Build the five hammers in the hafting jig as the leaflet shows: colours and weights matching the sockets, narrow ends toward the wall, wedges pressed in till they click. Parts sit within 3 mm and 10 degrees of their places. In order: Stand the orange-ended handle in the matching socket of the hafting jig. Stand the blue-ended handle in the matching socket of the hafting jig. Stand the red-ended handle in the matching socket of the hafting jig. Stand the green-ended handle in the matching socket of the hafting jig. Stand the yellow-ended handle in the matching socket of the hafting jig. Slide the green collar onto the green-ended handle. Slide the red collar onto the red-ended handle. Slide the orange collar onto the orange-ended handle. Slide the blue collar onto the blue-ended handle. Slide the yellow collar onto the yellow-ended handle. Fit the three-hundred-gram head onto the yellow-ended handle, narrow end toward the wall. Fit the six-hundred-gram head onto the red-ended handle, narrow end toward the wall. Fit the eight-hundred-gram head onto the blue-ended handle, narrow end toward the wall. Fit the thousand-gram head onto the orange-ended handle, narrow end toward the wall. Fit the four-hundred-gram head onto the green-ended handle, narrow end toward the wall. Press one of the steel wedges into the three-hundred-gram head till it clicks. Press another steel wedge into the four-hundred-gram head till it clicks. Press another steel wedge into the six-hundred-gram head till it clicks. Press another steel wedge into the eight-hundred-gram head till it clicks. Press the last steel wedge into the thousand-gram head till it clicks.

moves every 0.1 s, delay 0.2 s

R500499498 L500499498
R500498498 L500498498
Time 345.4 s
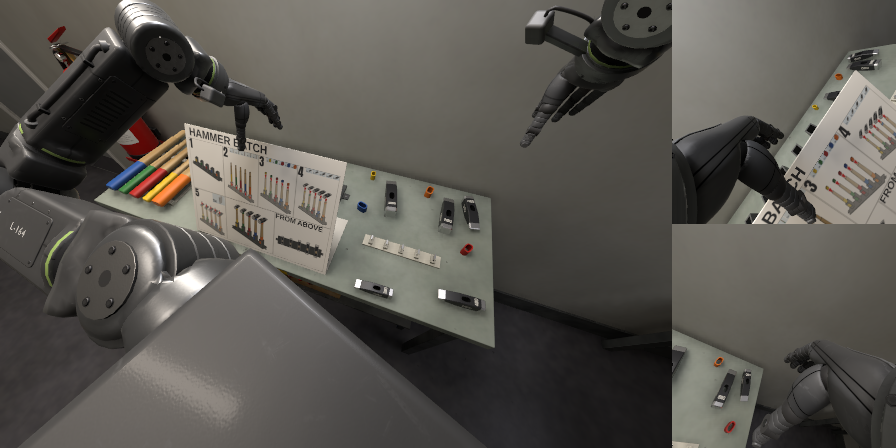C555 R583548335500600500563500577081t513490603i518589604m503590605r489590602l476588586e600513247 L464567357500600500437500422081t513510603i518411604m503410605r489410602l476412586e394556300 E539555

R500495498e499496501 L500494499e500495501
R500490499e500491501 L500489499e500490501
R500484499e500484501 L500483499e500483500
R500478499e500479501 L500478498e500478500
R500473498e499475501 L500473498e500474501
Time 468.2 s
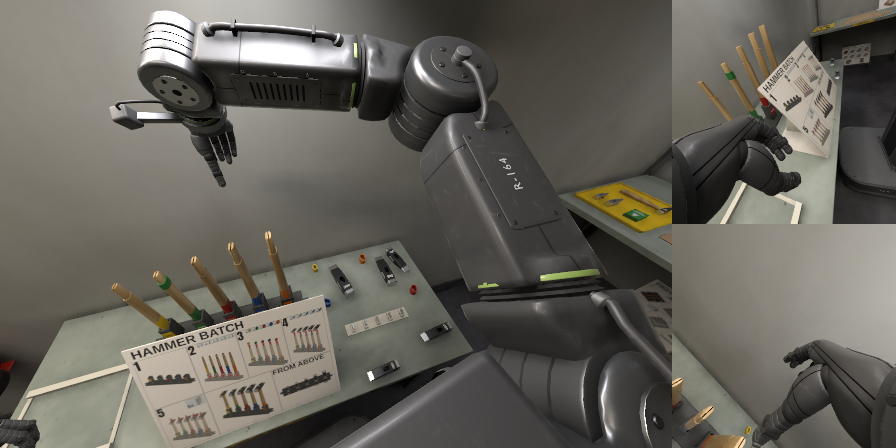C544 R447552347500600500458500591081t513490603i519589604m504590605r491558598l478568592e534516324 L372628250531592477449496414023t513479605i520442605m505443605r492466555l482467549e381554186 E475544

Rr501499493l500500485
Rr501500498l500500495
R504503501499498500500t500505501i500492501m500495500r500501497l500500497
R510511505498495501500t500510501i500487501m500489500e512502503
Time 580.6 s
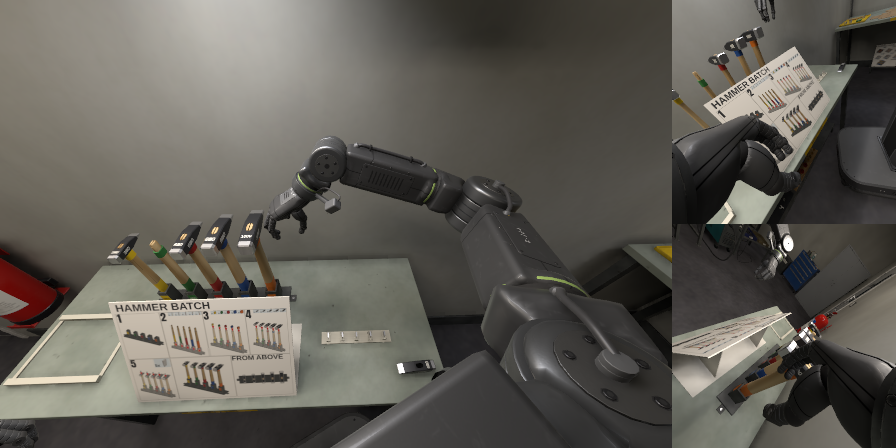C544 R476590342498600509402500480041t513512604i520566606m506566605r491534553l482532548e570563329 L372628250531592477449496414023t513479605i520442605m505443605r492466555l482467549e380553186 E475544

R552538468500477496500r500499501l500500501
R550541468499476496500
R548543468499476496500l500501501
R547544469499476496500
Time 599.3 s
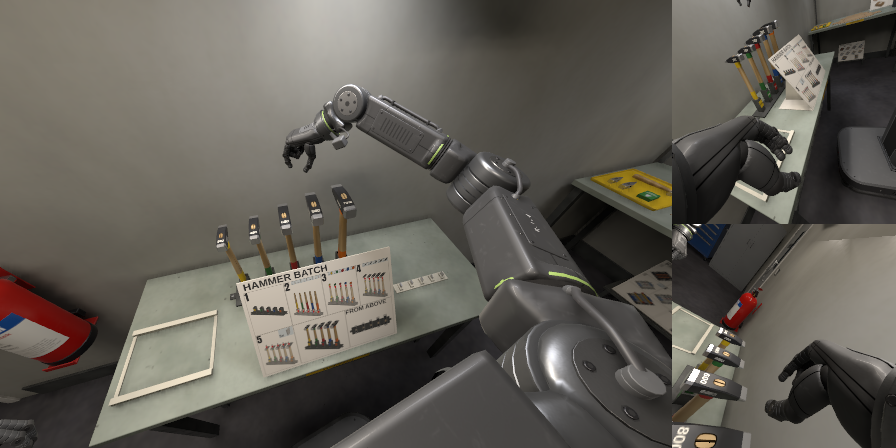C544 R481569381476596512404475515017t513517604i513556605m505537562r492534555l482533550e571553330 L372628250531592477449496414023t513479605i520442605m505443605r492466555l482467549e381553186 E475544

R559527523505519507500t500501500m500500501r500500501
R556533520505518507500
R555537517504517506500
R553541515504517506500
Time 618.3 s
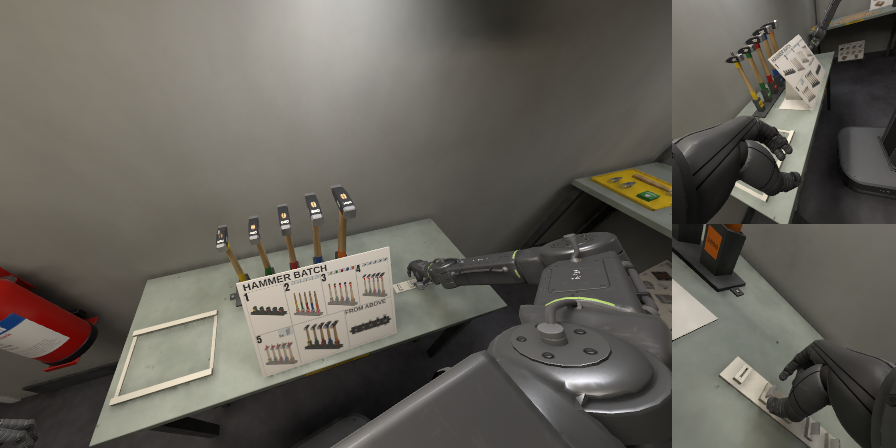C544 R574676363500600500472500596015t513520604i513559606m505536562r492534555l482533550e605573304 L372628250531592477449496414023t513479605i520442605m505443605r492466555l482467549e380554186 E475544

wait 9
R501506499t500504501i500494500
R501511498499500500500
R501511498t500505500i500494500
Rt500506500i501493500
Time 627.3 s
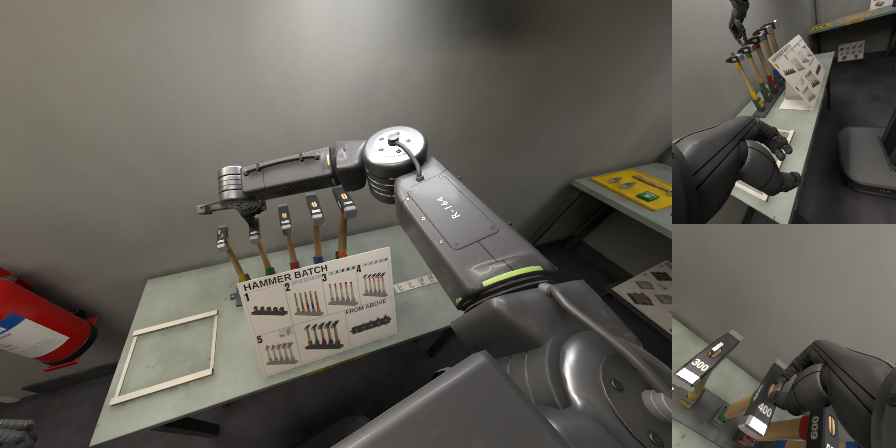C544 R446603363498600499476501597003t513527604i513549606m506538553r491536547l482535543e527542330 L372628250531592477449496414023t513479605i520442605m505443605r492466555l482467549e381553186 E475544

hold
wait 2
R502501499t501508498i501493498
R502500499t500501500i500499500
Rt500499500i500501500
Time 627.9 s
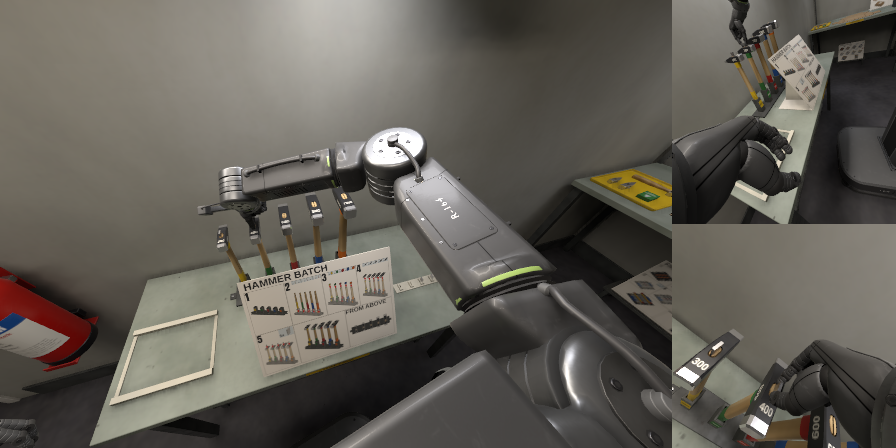C544 R446604363498600499476500597003t513527604i513548605m506538553r491536547l482535543e527542331 L372628250531592477449496414023t513479605i520442605m505443605r492466555l482467549e381553187 E475544

R502498500t500499500i500501500
R505489501499500500500t500498500i500502500e502493500
R510478503498499500500t500498500i499503500e507487501
R525469509495498500500t500493500i499508500m500500502r500499502l500499502e523484504
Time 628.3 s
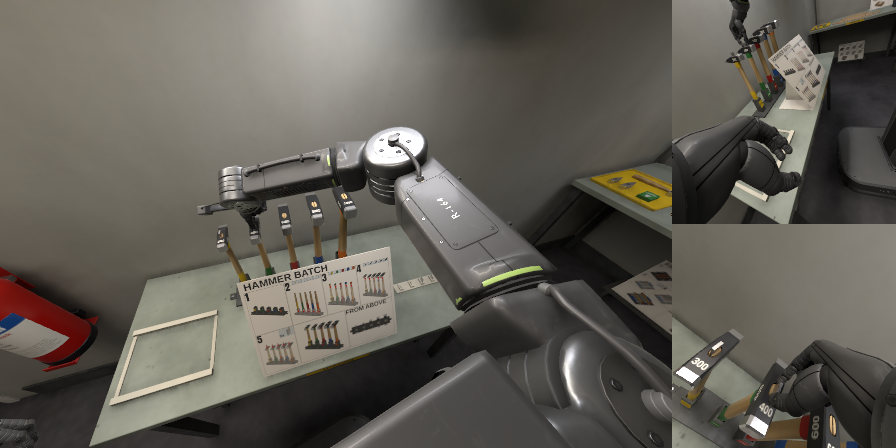C544 R447603363498600499476501597007t513525605i513550606m506538553r491536547l482535543e527542330 L372628250531592477449496414023t513479605i520442605m505443605r492466555l482467549e381553186 E475544

R540465516492497501500t500495500m500499505r500498505l500499503e538484506
R552465523491497502500t500498500m500499503r500500504e550487506
R557466526491497503500m500499505r500500502l501499504e552491504
R559469527493497503500m500500504r500500502e553494501
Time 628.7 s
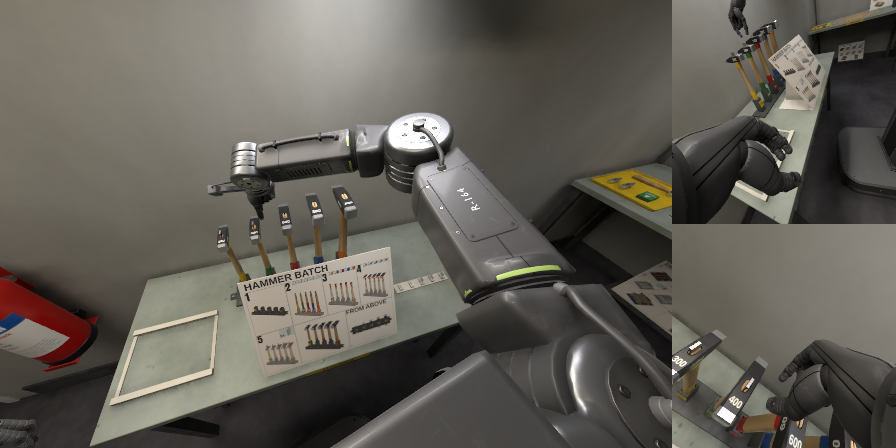C544 R455594366498600493473507596015t513520605i512558606m506537556r491534550l481534545e535537331 L372628250531592477449496414023t513479605i520442605m505443605r492466555l482467549e381553186 E475544

R560472527495497504500m499500504l501500503e553497498
R562477527497497505500r500500502e552499496
R563482527498498505500m500500502r500500502l500500501
R566489527500498505500
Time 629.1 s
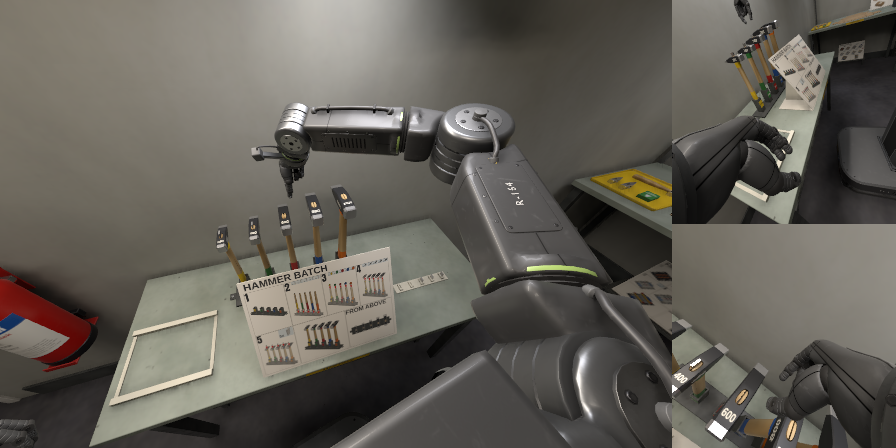C544 R475583375494599485469513594015t513520605i512559606m505537561r491534553l482533549e553534332 L372628250531592477449496414023t513479605i520442605m505443605r492466555l482467549e381553186 E475544

R567496525501498506500m500500501r500500501
R567505522503499506500
R567512518504499505500r500499501e549515482
R565521514505500504500e547516479
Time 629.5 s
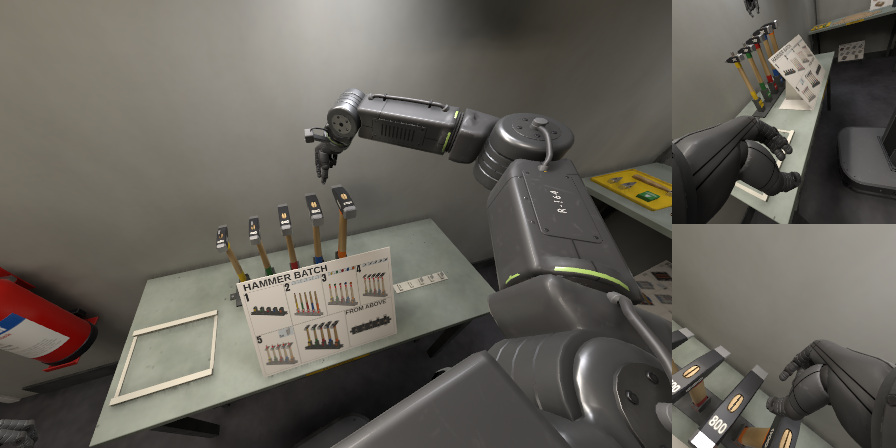C544 R494580383489598484467511594015t513520605i512559606m505536562r491534554l482533550e572537329 L372628250531592477449496414023t513479605i520442605m505443605r492466555l482467549e381553186 E475544

R563528509506500504500e545518477
R560536505506501503500e541519476
R557541501506501502500
R554545498505501501500
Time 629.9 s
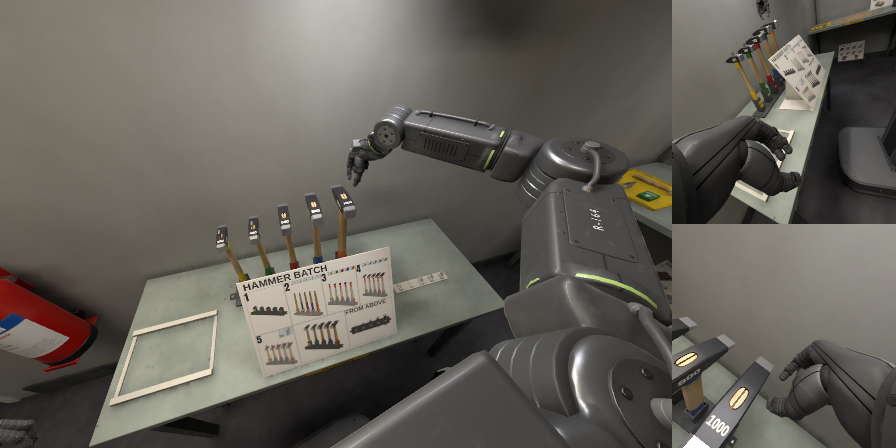C544 R515586389483598490465504594015t513520605i512559606m505536562r491533555l482533550e589542322 L372628250531592477449496414023t513479605i520442605m505443605r492466555l482467549e380553186 E475544

R551547494505501501500
R548550492505501500500
R546551489504502499500
R544553488503502498500
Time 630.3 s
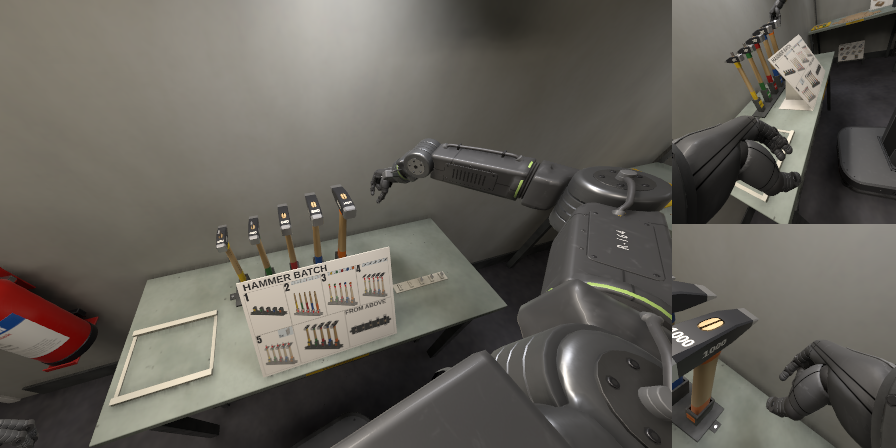C544 R536603389481598497467496594015t513520605i512559606m505536562r491533555l482533550e601549313 L372628250531592477449496414023t513479605i520442605m505443605r492466555l482467549e380553186 E475544

R542554486503502497500
R541555485502501497500
R539555483502501497500
R538555482501502496500
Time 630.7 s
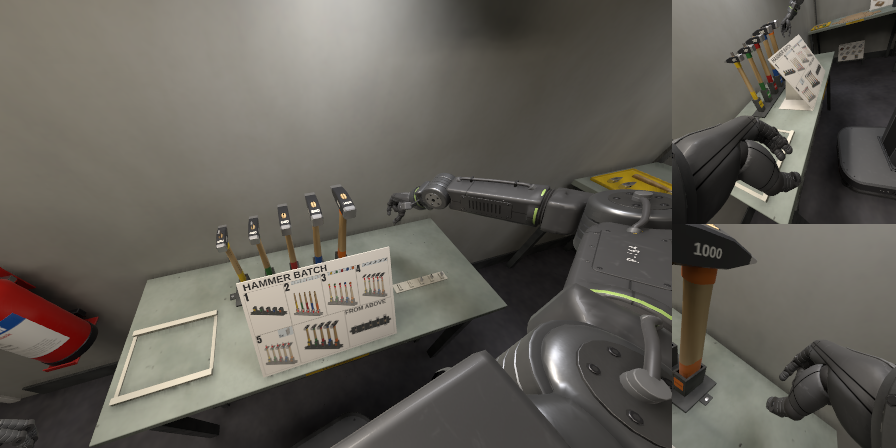C544 R551621385483599502468493595015t513520605i512559606m505536562r492533555l482533550e607553306 L372628250531592477449496414023t513479605i520442605m505443605r492466555l482467549e380554186 E475544

R537556481501502496500
R536555480500502495500
R535556479500501495500
R535556479499502494500
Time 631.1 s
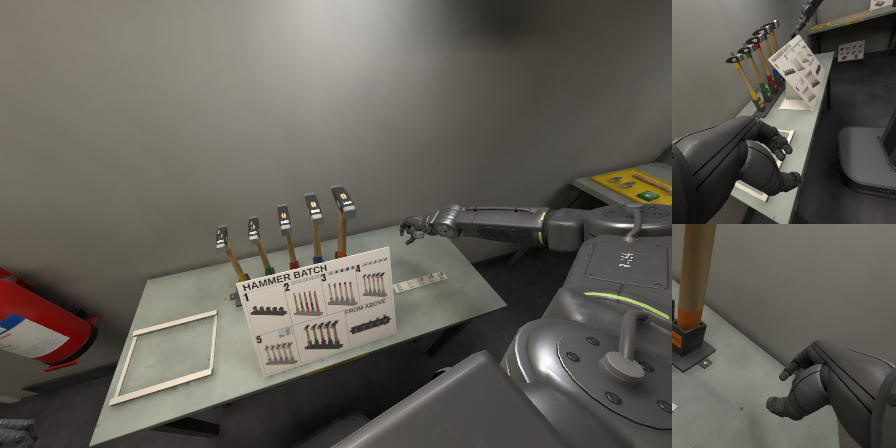C544 R564641379487599503470493595015t513520605i512559606m505536562r492533555l482533550e609557303 L372628250531593477449496414023t513479605i520442605m505443605r492466555l482467549e380554186 E475544

R534556478499502494500
R532555478498502494500
R530552479498501494500
R524544481498501495500
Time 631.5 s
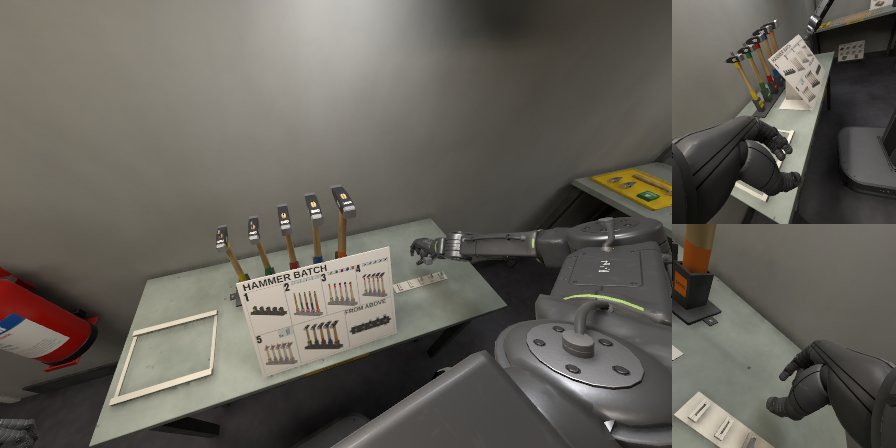C544 R576660372494600502471496596015t513520605i512559606m505536562r492533555l482533550e609563303 L372628250531592477449496414023t513479605i520442605m505443605r492466555l482467549e380554186 E475544

R518534485498501496500
R511520491
hold
hold
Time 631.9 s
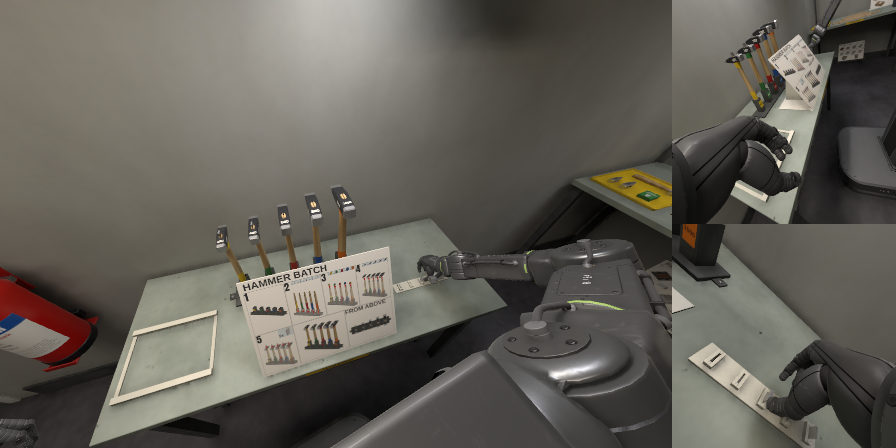C544 R584675366499600499472500596015t513520605i512559606m505536562r491533555l482533550e607573301 L372628250530593477449496414023t513479605i520442605m505443605r492466555l482467549e380554186 E475544

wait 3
R500499499
R499499499
R498499499
hold
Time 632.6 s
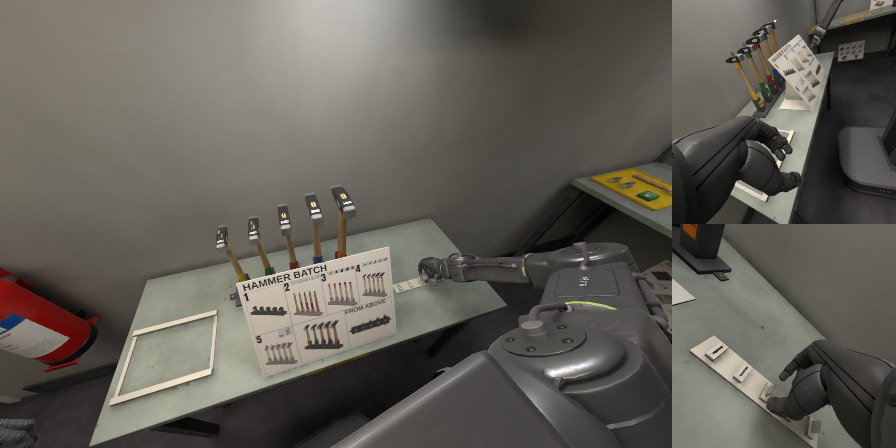C544 R585676366500600499472501596015t513520605i512559606m505536562r491533555l482533550e607574300 L372628250531592477449496414023t513479605i520442605m505443605r492466555l482467549e380554186 E475544

hold
hold
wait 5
R501506499501500500500t500506500i501493500
R501512499
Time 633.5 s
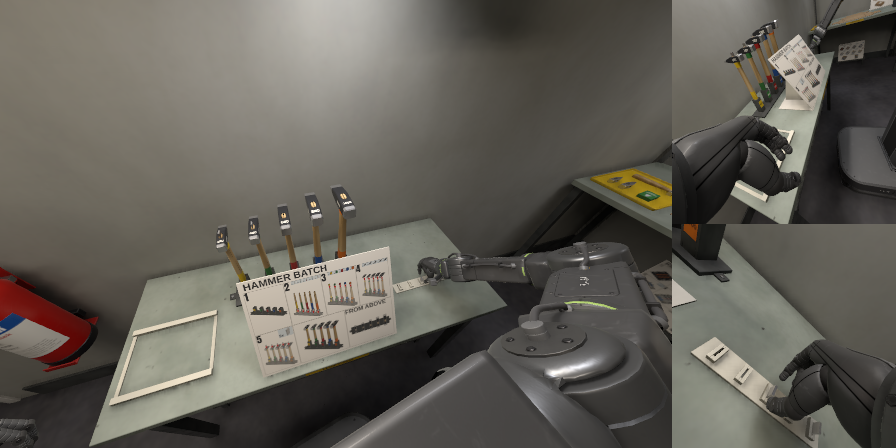C544 R584676366500600499472501596015t513520605i512559606m505536562r492533555l482533550e607574300 L372628250531592477449496414023t513479605i520442605m505443605r492466555l482467549e380554186 E475544

R501512499t500506500i501492500
Rt500505500i501493500
Rt500505500i501493500
Rt500503499i500495498
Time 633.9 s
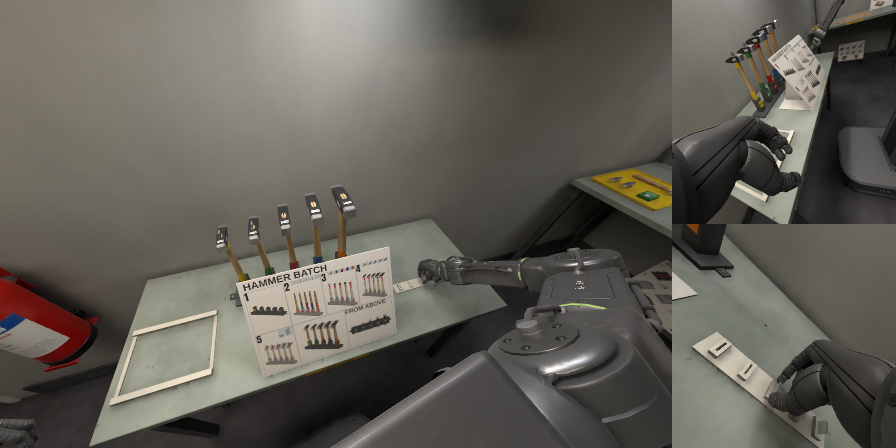C544 R584679366500600500472500596006t513526605i513552606m505536562r491533555l482533550e606577300 L372628250531592477449496414023t513479605i520442605m505443605r492466555l482467549e380554186 E475544

Rt501509497i501490496m500500498r500501499l500500499
Rt501514495i502486494m500500497r500500497l501500498
Rt501515495
R500498499t501514495m500500497r500500498l501500498
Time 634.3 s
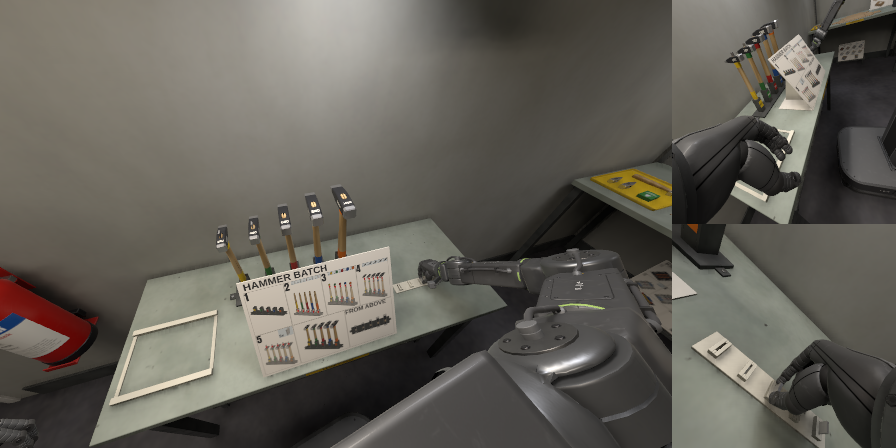C544 R584680366500600500472500596004t513527605i513549606m505537562r491534555l482533550e606578300 L372628250531592477449496414023t513479605i520442605m505443605r492466555l482467549e380554187 E475544

R499488500i502486494r500500498l501500498
R497476502501499500500m500500497r500500498
R489462508501499501500r500500498l500500498
R481453514502498502500
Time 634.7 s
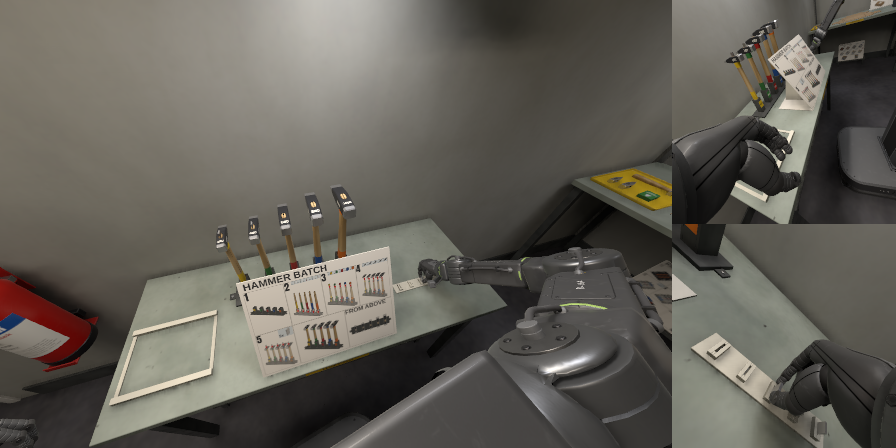C544 R584678366500600500473500596003t513528604i513549605m505537558r492534552l483533547e606577300 L372628250530592477449496414023t513479605i520442605m505443605r492466555l482467549e380554186 E475544

R473447520502498504500i502487495m500500498r500500498l500500498
R470444521502497504500e502467508
R468443521502497505500e502472505
R468442519503497506500m500500498r500501499l500501499e503477502
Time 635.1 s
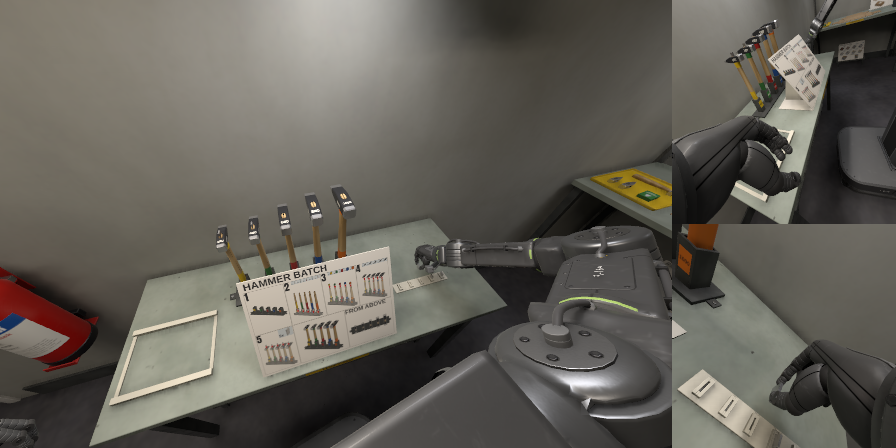C544 R577662372498600503471497596003t513528604i513549605m505537556r492533550l482533545e608567302 L372628250530592477449496414023t513479605i520442605m505443605r492466555l482467549e380554186 E475544

R467441518503497506500e503481501
R466440516502497507500
R466439515501497507500m500501499r500501499l500501499
R466439512501497507500
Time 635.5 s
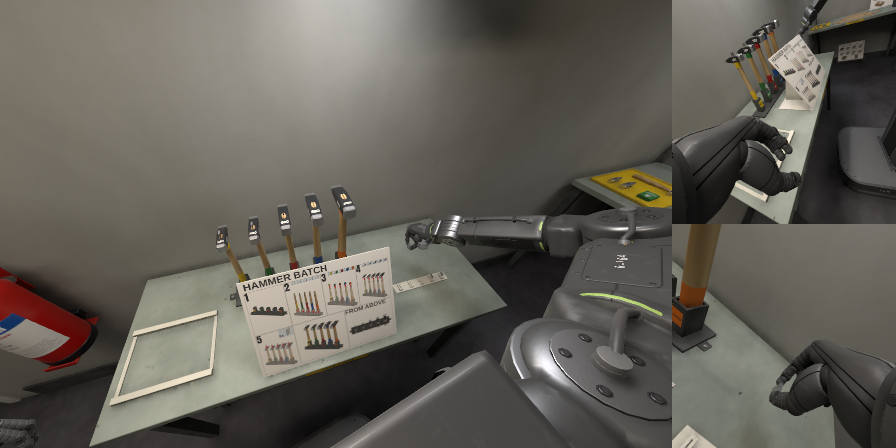C544 R566642379491599506468492594003t513528604i513549605m505537554r492534548l482534544e609558303 L372628250531592477449496414023t513479605i520442605m505443605r492466555l482467549e380554186 E475544

R466439510501497507500
R465439507501497507500
R464440504500498507500r499501499l500501500
R463441501500498507500
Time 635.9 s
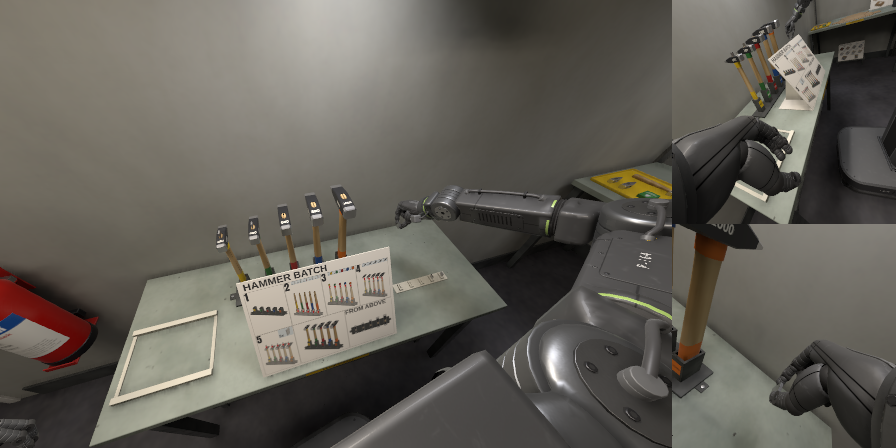C544 R554621383484598506465488593003t513528604i513549605m505538553r492535548l482535543e610554302 L372628250531592477449496414023t513479605i520442605m505443605r492466555l482467549e380554186 E475544

R461443497499498507500
R458444493499498507500
R454448489498498506500
R450453485
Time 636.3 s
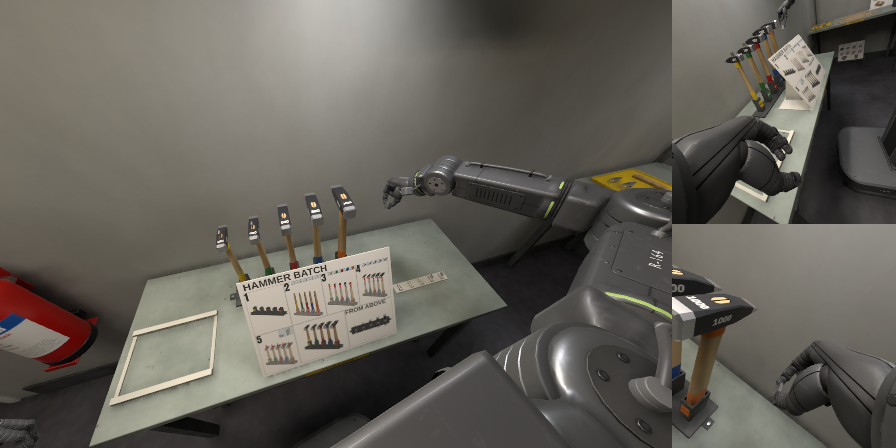C544 R541601384475597506464486592003t513528604i513549605m505538553r491536547l481535543e609551303 L372628250531592477449496414023t513479605i520442605m505443605r492466555l482467549e380554186 E475544

R446461481497499502500e480487521
R442469479497500500500e475486525
R438478478497502497500e465483531
R435487478497502495500e457484534
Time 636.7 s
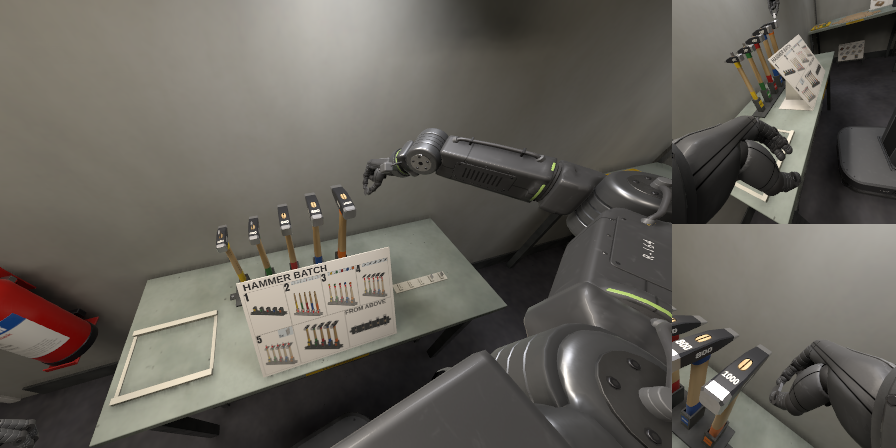C544 R523586379471596503464486592003t513528604i513549605m505538553r491536547l481536543e605548309 L372628250530592477449496414023t513479605i520442605m505443605r492466555l482467549e380554186 E475544

R432496481498503492500
R431503483498503491500
R431511487499504489500
R432516490500504488500e423491529
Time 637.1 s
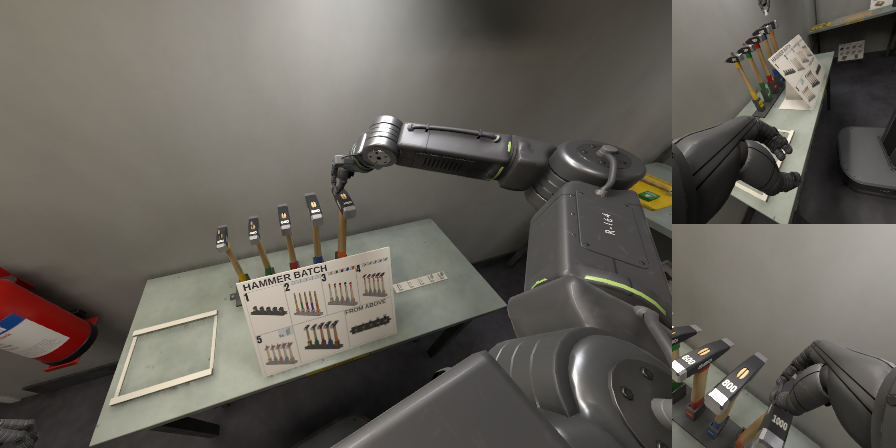C544 R500581372478598500465492593003t513528604i513549605m505538553r491536547l481536543e592543320 L372628250530592477449496414023t513479605i520442605m505443605r492466555l482467549e380554186 E475544

R435521494500504488500e418494523
R440524497501504488500e422497515
R453524499501503491500
R469523500501502493500
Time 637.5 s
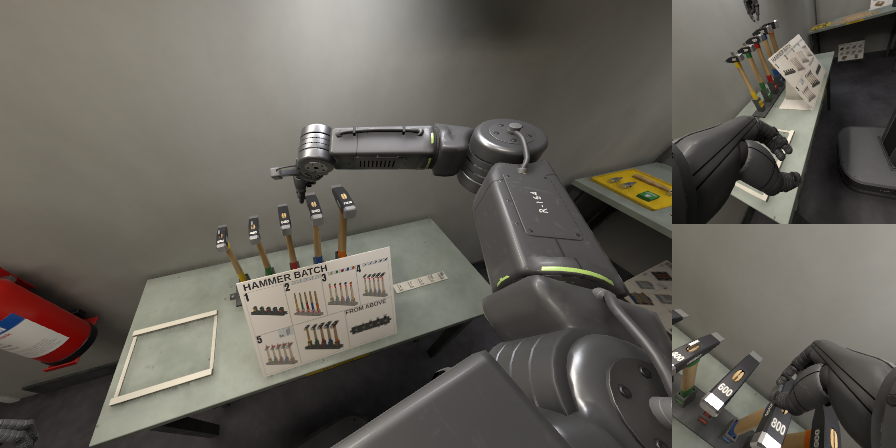C544 R477587369492600499469498595003t513528604i513549605m505538553r491536547l481536543e567539331 L372628250530592477449496414023t513479605i520442605m505443605r492466555l482467549e381553186 E475544

R485515500
R496508500
hold
hold
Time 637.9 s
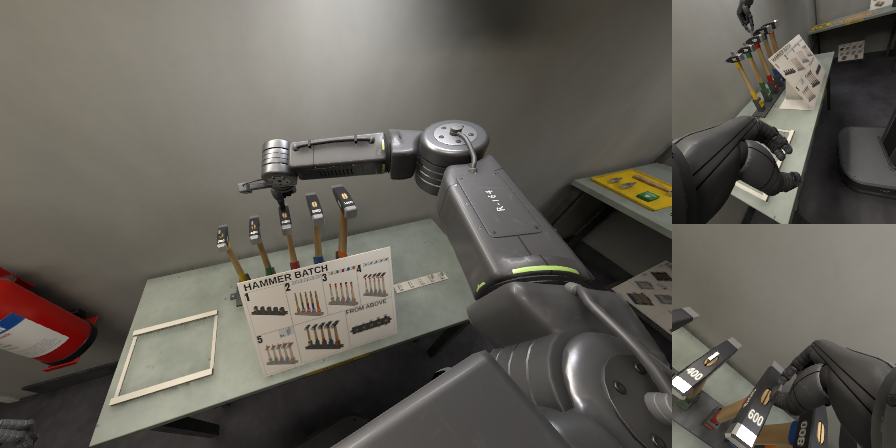C544 R467594369501600500472500596003t513528604i513549605m505538553r491536547l481536543e549540333 L372628250531592477449496414023t513479605i520442605m505443605r492466555l482467549e381553186 E475544

hold
hold
hold
R503499500
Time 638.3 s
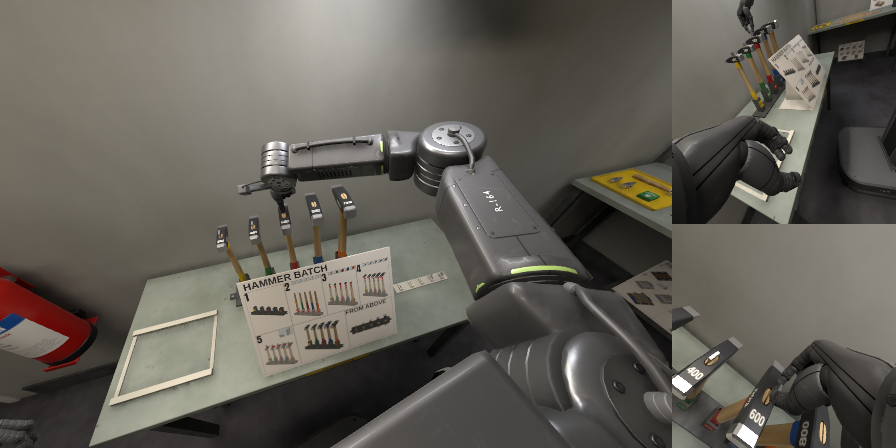C544 R466595370500600500472500596003t513528604i513549605m505538553r491536547l481536543e548541333 L372628250531592477449496414023t513479605i520442605m505443605r492466555l482467549e381553186 E475544

hold
hold
hold
hold
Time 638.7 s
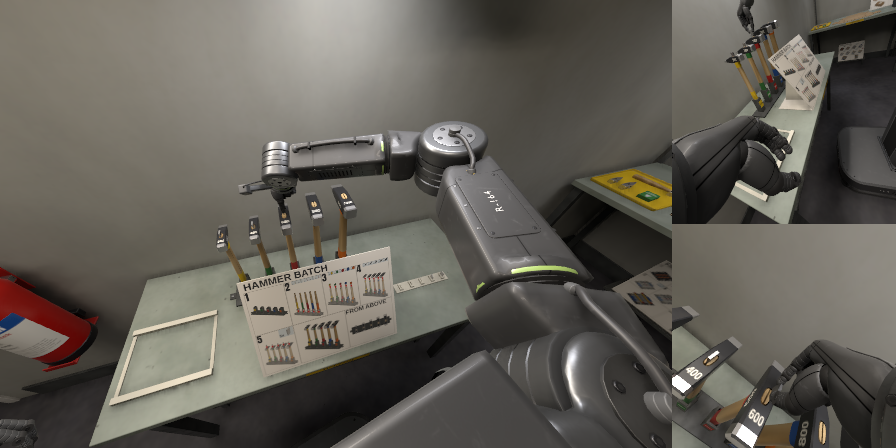C544 R467595370500600500472500596003t513528604i513549605m505538553r491536547l481536543e549541333 L372628250531592477449496414023t513479605i520442605m505443605r492466555l482467549e381553186 E475544

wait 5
R502500498500502500500
R502502497500505500500e495498500
R502504496500507500500e494495499
R502505497e495495499
R502506497e497496499
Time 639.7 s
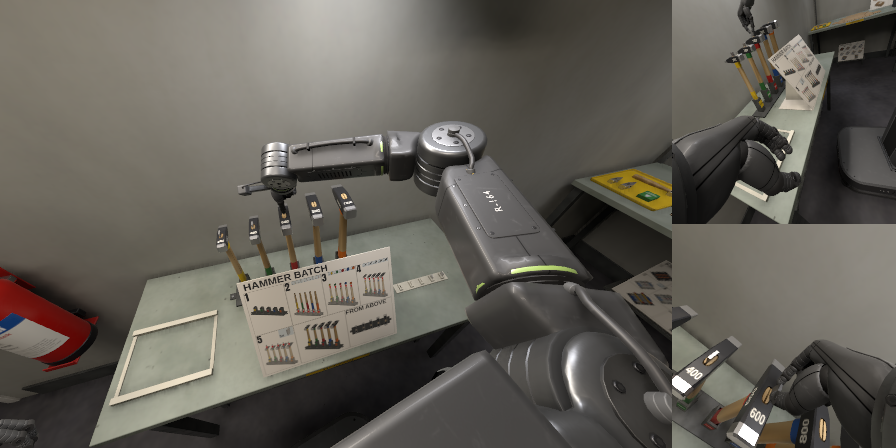C544 R467595369500600500475500597003t513528604i513549605m505538553r491536547l481536543e548541333 L372628250531592477449496414023t513479605i520442605m505443605r492466555l482467549e381553186 E475544

R502505498e496499500
Re498500500
hold
hold
